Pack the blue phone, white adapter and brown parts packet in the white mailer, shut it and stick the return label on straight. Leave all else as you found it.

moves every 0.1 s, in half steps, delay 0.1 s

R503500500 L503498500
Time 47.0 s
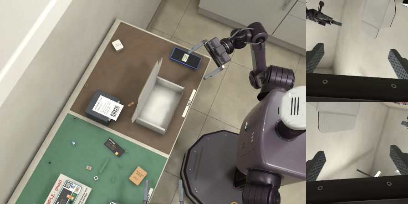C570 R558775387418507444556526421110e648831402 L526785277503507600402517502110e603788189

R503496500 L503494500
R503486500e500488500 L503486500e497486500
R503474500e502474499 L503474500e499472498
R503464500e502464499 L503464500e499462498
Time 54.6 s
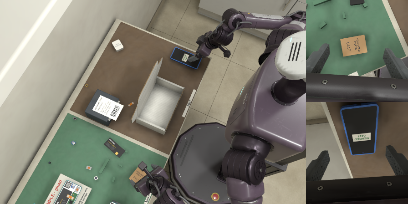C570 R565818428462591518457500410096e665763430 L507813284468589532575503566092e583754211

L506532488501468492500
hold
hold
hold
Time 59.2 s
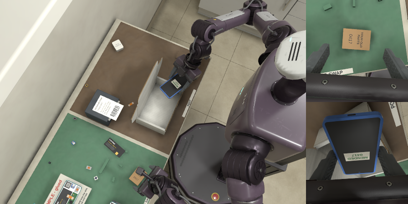C570 R541810380469591471568500427069e620763444 L508818282467591526561500579092e585756212

R452520429500448500500e399484486
R453524435500456500500e406480481
R459522446498468501500e424480480
R477512467500484503500e456486487
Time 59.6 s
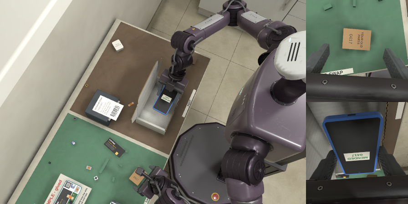C570 R531815365482591462590499455069e599760441 L508818282467591526561499579092e585756212

hold
hold
hold
R501498502
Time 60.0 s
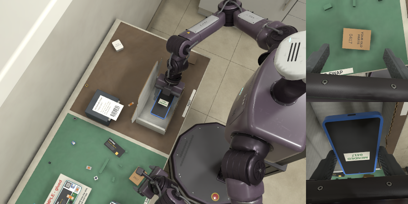C570 R529816362482591462591501459069e593758440 L508818282467590526561500579092e585756212

hold
R500498500
R500498503
hold
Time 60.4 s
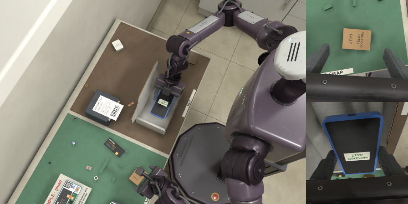C570 R528816362482591462591500459069e593759440 L508818282467591526561499579092e585756212

hold
hold
R498528504e498494501 L496524505e490500500
R493560505500498500500 L490552510498498501500
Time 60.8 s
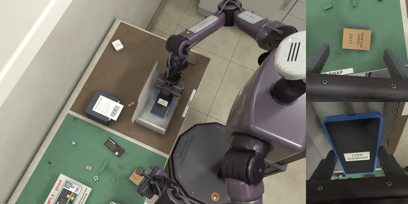C570 R528816362482591462591501459069e593758440 L508819282467590527561499579092e585756212

R493576505 L483566514
R498576504 L480564517
R502558503 L485550513
R504536502 L491534511
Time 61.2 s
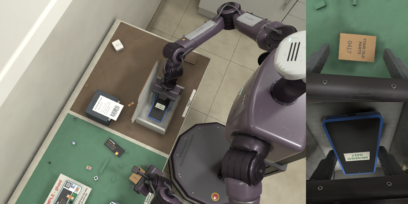C570 R527833363483591461592500460069e594762438 L503833285466591525561500580092e581760214

R503516500 L496516505
hold
L503498500
hold
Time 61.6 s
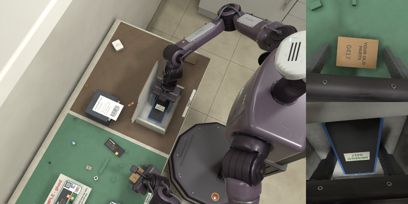C570 R527836363483591461592500460069e595763437 L502837286466591526561500580092e580762216

R503504500500500500511 L501498502500500500469
hold
hold
hold
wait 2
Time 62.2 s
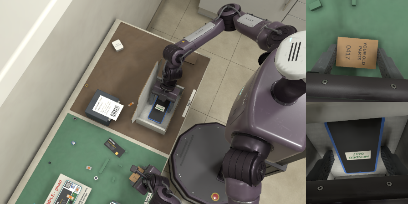C570 R526836363483591461592500460080e595763437 L502837286466591526561500580065e580762216

R507498500 L503492500
R507468500 L503466500500502500500
R507432503 L505438507500508500500
R517412517 L514424534500524500500
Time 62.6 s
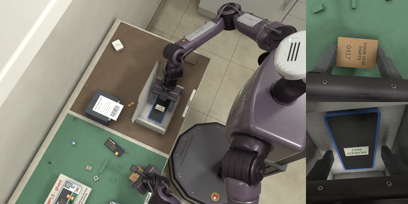C570 R527831363483591461592500460080e595762438 L502832287467591526562500579064e580761215

R538414536 L523424563500540500500e427474491
R557436563 L529438585500550500500e404474497
R568464582 L533456594500554500500e399484513
R566482593 L532468590500552500500e409502528
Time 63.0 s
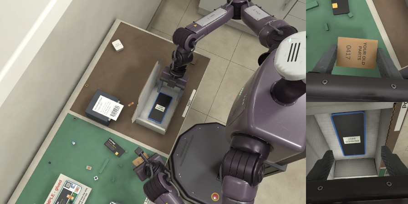C570 R536816373483591462592501460080e602754446 L507817301476591535583500556064e566756213

R555490598499502498500 L533472584500550500500e421524544
R534496603502514496500 L531476581500550500500e427538557
R514500608507528493500 L529480582502550499500e424528562
R494504605509542489500 L529486585502552499500e417516567
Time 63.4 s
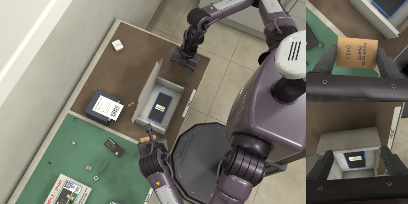C570 R545814396481591464588499453080e622745453 L514812320491591541598501520064e548760222

R478504600512554486500 L529494585500554500500e418510574
R465504589513560488500 L532502590500554500500e423508585
R459504576513562491500 L534510596500552500500e428502591
R456504566511562495500 L532514590500544500500e437498587
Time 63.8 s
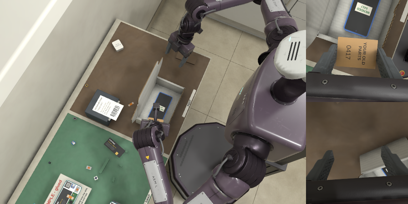C570 R540815417479596480562497421080e624742454 L521812340509591541598500480064e531763238

R451504559510562497500 L527516576500532500500e450492578
R447504550512562499500 L519512548501518502500e470492548
R444502542511562502500e443500492 L507504517501508502500
R440502533511564505500e440496491
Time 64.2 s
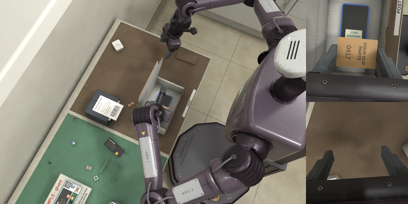C570 R528816430476597499518503402080e616744453 L525815354517591538591500460064e520761254

R437500528510564507500
R435502522510562510500
R430502518509560513500 L502498499
R426502514510560517500
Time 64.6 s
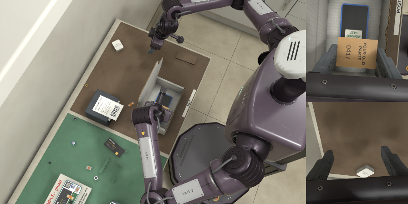C570 R514817436474595518470510405080e603745450 L525815354517591538591500459064e520761255

R420502508510560520500
R412502501508560521500
R402502497509558523500
R401502492509550523500
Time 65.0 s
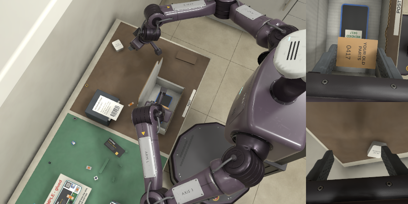C570 R495818438473589536430507429080e586748441 L525815354517591538591500459064e520761255

R406504489507540520500
R437500491505526514500
R478498496
R500498500
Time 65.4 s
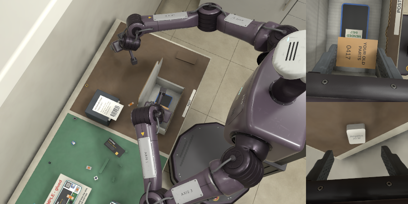C570 R478819437474584547413501450080e570748426 L525815353517591539591500459064e520761255

hold
hold
hold
hold
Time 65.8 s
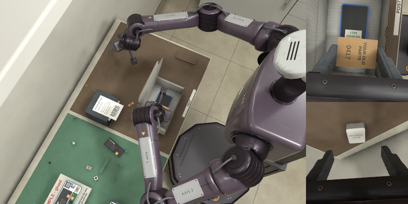C570 R478819437473584547414501450080e570749426 L525815353517591539591500459064e520761255

R504498495 L500500500
R505498497
hold
L502498499
hold
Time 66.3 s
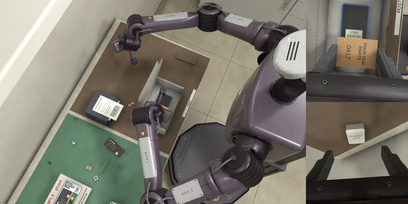C570 R478819436473584547414501449080e570749426 L525815354517591539591500459064e520761255

R501506502498500501485 L500506500
R499530508 L495532503e496494498
R496552518501500502500 L491556504e499498498
R491562526 L491568501e507512500
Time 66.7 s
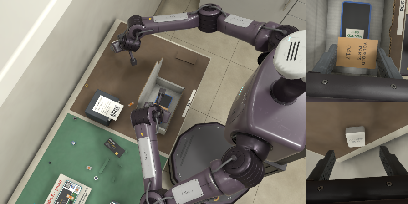C570 R477824438473584546414500450068e570749426 L524820354517591538591500459064e519761255

R488560528 L498568501
R489544523 L502550499
R493526515 L502528499
R499510506 L502512499
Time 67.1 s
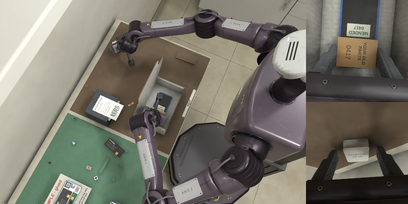C570 R474835443473584547414500450065e568752421 L523833354517591539591500459064e521764254

hold
hold
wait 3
R506496501
hold
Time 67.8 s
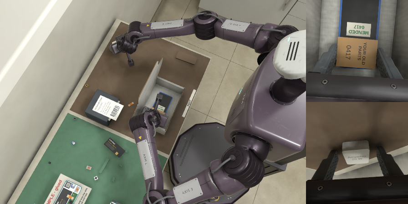C570 R474836444472584547414500449065e567752420 L523834354517591539591500459064e522764254

hold
hold
R503498498500500500469 L502500499500500500513
hold
hold
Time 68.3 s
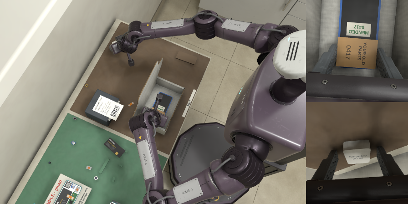C570 R474836444472584547414500449065e567752420 L523834354517591539591500459064e522764254

L503500500
hold
hold
hold
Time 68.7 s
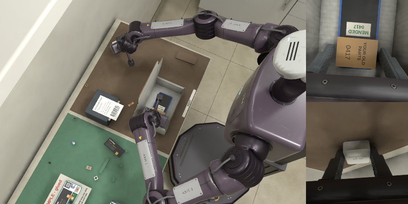C570 R474836444472584547414500450039e567752420 L523834354517591539591500459077e522765254

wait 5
L503498500
hold
hold
hold
R504492499 L502494499
R504482499e498488494 L502482499e500484503
R503468500e497472492 L502468499e500468503
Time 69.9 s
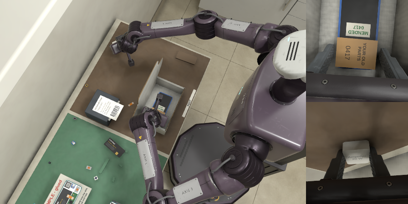C570 R474836444472584547414500449039e567752420 L523834354517591539591500459077e522764254

R504456499e495460493 L504458499e498458504
R503448498e496456498 L504450499e497458502
R503448500e495456496 L502450499e498458504
R503456500e495458493 L502458499e498460504
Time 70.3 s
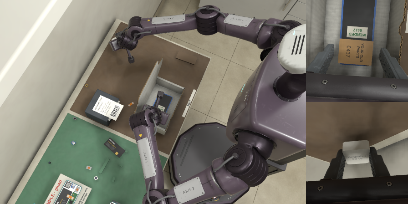C570 R474827444472584547414500449039e568745421 L523824354517591539591500459077e522756254

R504458499e495460493 L502460499e498462504
R503462498e495462493 L503462500e499464506
R504462499e494462492 L503462500e499464506
R504460499e494462492 L502462499e500462503
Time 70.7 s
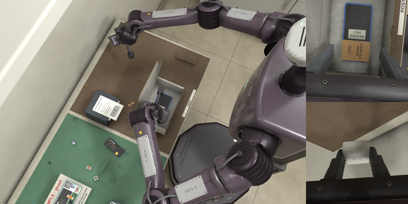C570 R474818444472584547414500450039e568736421 L523815354517591539591500459077e521747254

R503458500e494460492 L502462499e500462503
R503460498e494460492 L503462500e498462504
R503462498e494462492 L503462500e499462506
R504460499e494460492 L502460499e500462503
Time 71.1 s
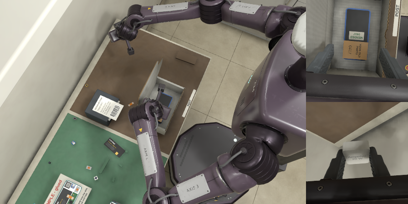C570 R474809444472584547414500450039e568727421 L523807354517591539591500459077e521739254

R504462499e494462492 L502464499e500462503
R504472499e493466487 L502474499e501466504
R504488499 L503488500e501482504
hold
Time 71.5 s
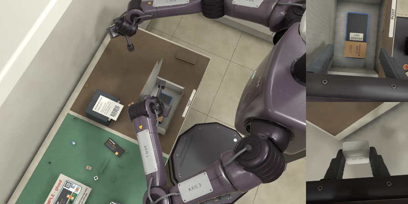C570 R474802444472584547414500450039e568719420 L523800354517591539591500459077e522731254

hold
hold
hold
R534492493500490500500 L496484481503500498460
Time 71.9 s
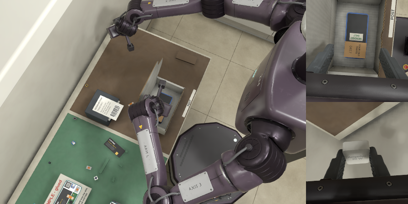C570 R474802444473584547414500450039e568719420 L523800354517591539591500459077e522730254

R565490488500482500500 L492470464506500498460
R587490487498474501500 L488458452512500496460
R599490483500468500500 L481448442517500493460
R604492477500460500500 L467440440523500488461
